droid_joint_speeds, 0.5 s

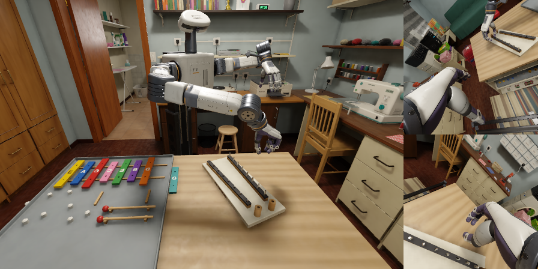R joints 91 36 -100 69 119 -53 -42, 658 -156 148, -3 1 -100, 42 91 -1, 25, tips 15 27 125, 24 67 125, 6 67 125, -10 40 66, -21 39 60. L joints 99 68 -77 129 -94 74 -144, 449 200 309, 0 0 -100, -88 48 0, 96, tips 15 12 123, 21 -106 124, 4 -106 125, -13 -107 122, -28 -104 102. Torso joints 708. Base. Camera 935 -762 533, -65 62 -45, 69 72 -1

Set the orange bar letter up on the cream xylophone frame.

[0.03, 0.29, -0.03, 0.37, -0.10, 0.07, 0.13, 0.61, 0.000, -0.013, 0.001, 0.000, 0.011, 0.001, 0.000, 0.012, 0.000, 0.000, 0.000, 0.000, 0.000, 0.000, 0.000, 0.00, 0.00, 0.00, 0.01, 0.00, 0.01, 0.01, 0.00, 0.000, 0.000, 0.000, 0.000, 0.000, 0.000, 0.000, 0.000, 0.000, 0.000, 0.000, 0.000, 0.000, 0.000, 0.000, 0.000, 0.000, 0.000, 0.000]
